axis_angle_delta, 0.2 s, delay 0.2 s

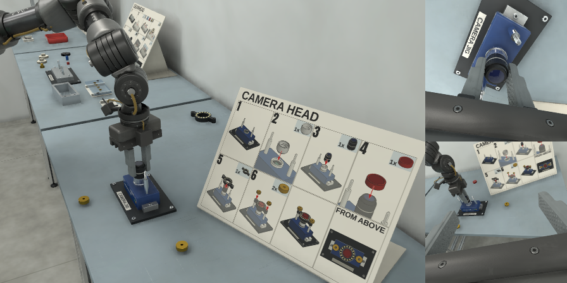R 512 -339 1173, 59 75 -30, 77 -64 -6, 110. L 590 106 907, 0 0 -100, 64 77 0, 29. Camera 889 -715 1414, -13 88 -45, 99 15 0

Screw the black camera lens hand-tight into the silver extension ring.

right position: 0.0 0.0 0.0; rotation: 0.12 0.17 -0.98 0.1
left position: 0.0 0.1 0.0; rotation: 0.00 0.00 -1.00 55.6; gripper: 0.0
